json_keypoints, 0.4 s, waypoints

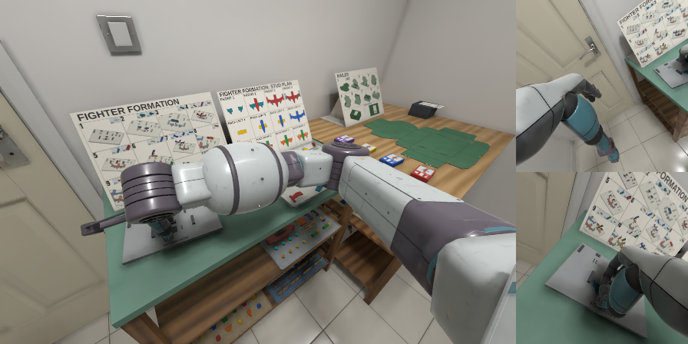R 661 -32 13, 0 0 -100, 99 -14 0, 0, tips 24 50 132, 28 64 134, 9 55 80. L 541 345 244, 0 0 -100, -100 0 0, 119, tips 22 14 152, 30 -130 154, 6 -130 154. Base. Head -34 36. Camera 250 -49 448, 68 -45 -58, -55 -83 0
{"right": {"points": [660.6, -31.8, 132.8, 650.6, -30.3, 12.8, 670.4, -33.1, 12.8], "thumb": [24.2, 49.5, 132.5], "index": [28.5, 64.4, 134.3], "middle": [8.7, 55.1, 79.6]}, "left": {"points": [540.6, 345.4, 363.7, 471.0, 345.4, 243.7, 610.0, 345.4, 243.6], "thumb": [21.6, 13.6, 151.9], "index": [29.9, -129.6, 153.6], "middle": [5.8, -130.1, 154.5]}, "base": [0.0, 0.0, 0.000], "head": [-0.587, 0.623]}

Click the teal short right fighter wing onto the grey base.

{"right": {"points": [660.6, -32.5, 153.6, 650.3, -31.4, 33.6, 670.1, -34.2, 33.5], "thumb": [24.1, 45.3, 133.7], "index": [27.0, 71.4, 135.6], "middle": [8.7, 55.6, 91.1]}, "left": {"points": [540.8, 345.5, 363.9, 471.2, 345.4, 244.0, 610.2, 345.4, 243.9]}, "base": [0.0, -0.2, 0.000], "head": [-0.585, 0.624]}
